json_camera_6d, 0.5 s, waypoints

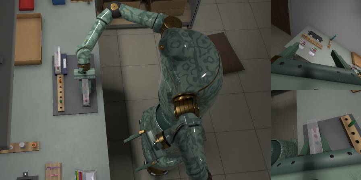R -269 7 1982, 2 96 27, -99 6 -13, 31. L -9 256 1447, -85 45 27, -39 -89 25, 110. Base. Camera 2573, 8 -50 -86
{"right": {"position": [-0.269, 0.007, 1.982], "rotation": [0.145, 0.266, -0.953, -0.989, 0.059, -0.135], "gripper": 0.031}, "left": {"position": [-0.009, 0.256, 1.447], "rotation": [-0.354, -0.110, -0.929, -0.387, -0.887, 0.252], "gripper": 0.110}, "base": [0.000, 0.000, 0.000]}

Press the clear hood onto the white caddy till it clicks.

{"right": {"position": [-0.269, 0.014, 1.996], "rotation": [0.145, 0.265, -0.953, -0.989, 0.059, -0.134], "gripper": 0.022}, "left": {"position": [-0.009, 0.256, 1.448], "rotation": [-0.354, -0.110, -0.929, -0.387, -0.887, 0.252], "gripper": 0.110}, "base": [0.000, 0.000, 0.000]}
